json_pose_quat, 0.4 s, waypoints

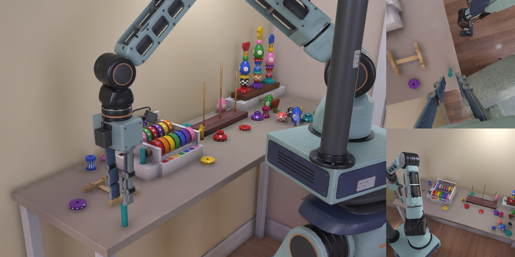R 187 494 91, 0 0 -100, -92 -38 0, 33. Base. Camera -671 772 591, 82 -44 -36, -47 -88 1
{"arm": {"position": [0.187, 0.494, 0.091], "rotation": [0.003, -0.831, 0.556, 0.000], "gripper": 0.033}, "base": [0.000, 0.000, 0.000]}

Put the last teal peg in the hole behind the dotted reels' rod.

{"arm": {"position": [0.187, 0.493, 0.064]}}
